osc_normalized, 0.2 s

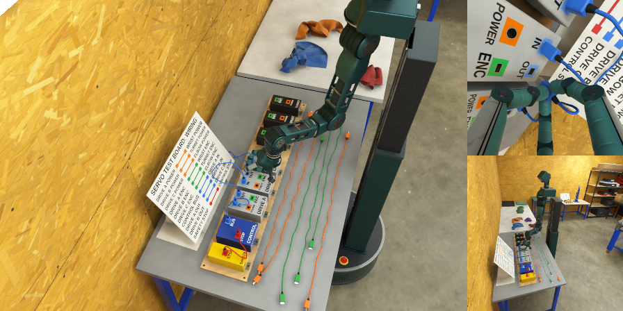R 397 249 124, 67 1 -74, 74 0 67, 7, tips 0 -3 146, 13 8 150, -14 8 150. Base. Camera 43 1266 1556, 24 -58 -78, -94 -32 -5

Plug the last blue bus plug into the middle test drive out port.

[-0.002, 0.003, -0.040, -0.007, 0.009, 0.011, 0.88, 0.000, 0.000, 0.000, 0.000, 0.000, 0.000, 0.000, 0.000, 0.000, 0.000, 0.000, 0.000]
